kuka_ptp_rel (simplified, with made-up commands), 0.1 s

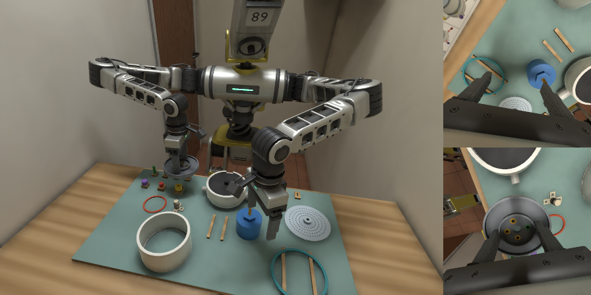R joints 111 52 -111 133 -84 79 -12, 319 -178 124, 1 -1 -100, 100 0 1, 65. L joints 104 21 -109 75 -74 81 -10, 523 100 142, 0 0 -100, -87 -48 0, 92. Torso joints 393. Base. Camera 915 73 583, -83 -15 -53, -19 98 1

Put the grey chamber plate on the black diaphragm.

R: PTP_REL {A1 -0.48, A2 -5.21, A3 1.38, A4 -1.42, A5 0.90, A6 -0.62, A7 3.66}
R: GRIP(55.8)
L: PTP_REL {A1 -0.07, A2 -0.04, A3 0.00, A4 -0.19, A5 0.08, A6 0.06, A7 -0.09}
